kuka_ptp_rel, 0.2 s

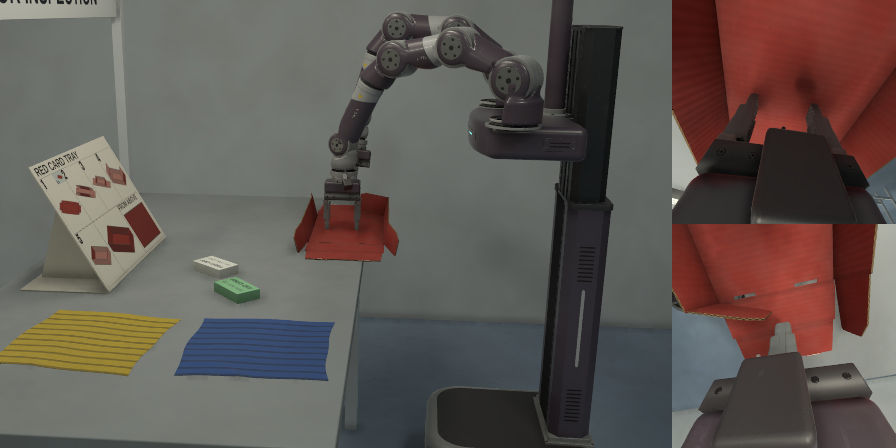R joints 7 53 22 88 -141 -20 44, 475 -193 65, 6 20 -98, 100 4 6, 0. L joints -24 65 25 63 0 27 -63, 480 2 15, 0 0 -100, -100 -6 0, 70. Torso joints 787. Base. Camera 266 2083 580, 11 -96 -26, -99 -11 1

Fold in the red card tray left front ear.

R: PTP_REL {A1 0.24, A2 1.96, A3 -4.16, A4 -2.78, A5 -4.67, A6 -2.36, A7 5.10}
L: GRIP(70.3)
